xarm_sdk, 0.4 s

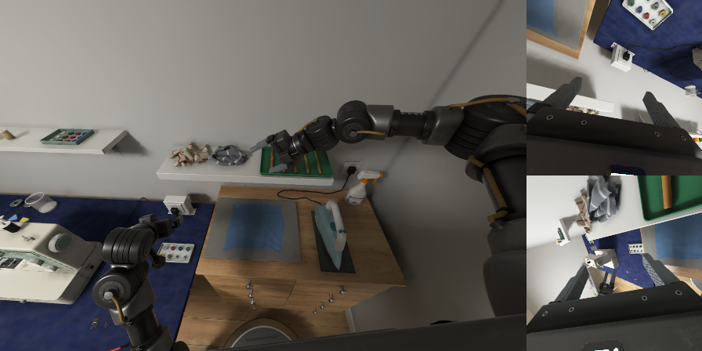R 586 -48 1259, 25 76 -61, -13 -59 -79, 96. L 467 308 1108, 69 15 -71, -21 98 1, 110. Base. Head -5 45. Camera 131 -7 1644, 70 -6 -71, -9 -100 0
right.set_servo_cartesian([586.3, -47.8, 1258.6, -127.3, -3.1, -16.0])
right.set_gripper_position(743)
left.set_servo_cartesian([466.9, 308.1, 1107.7, 179.3, 44.9, -168.4])
left.set_gripper_position(850)
base.move(0.0, 0.0, 0.0)
head.move(-5.0, 45.1)

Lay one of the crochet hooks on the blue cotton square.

right.set_servo_cartesian([599.6, -61.5, 1253.6, -141.1, -8.7, -14.0])
right.set_gripper_position(658)
left.set_servo_cartesian([466.9, 308.4, 1107.6, 179.4, 44.8, -168.3])
